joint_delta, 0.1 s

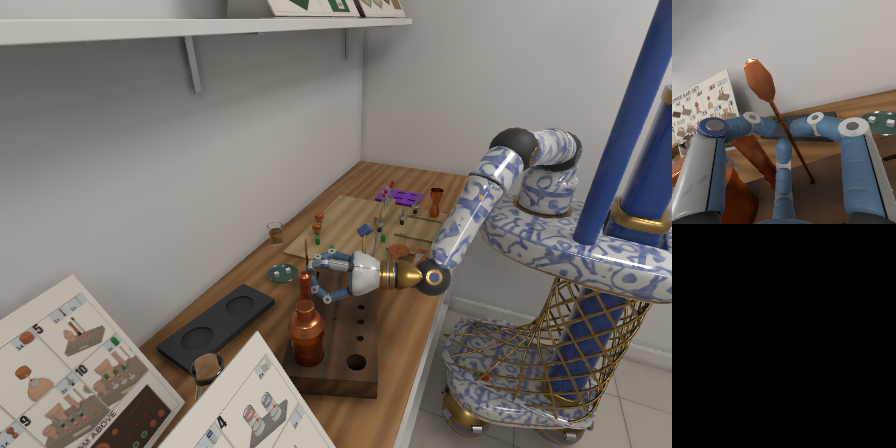R joints -79 70 -2 65 -119 61 -73, 407 687 162, 89 47 -2, 26 -53 -81, 17, tips 0 -17 133, 14 8 133, -14 8 132. Torso joints 532. Base. Camera 9 1147 616, 50 -71 -49, -82 -57 -1

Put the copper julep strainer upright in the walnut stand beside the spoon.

R487469501550502517513501t500500500i500500500m500500500 B500500500
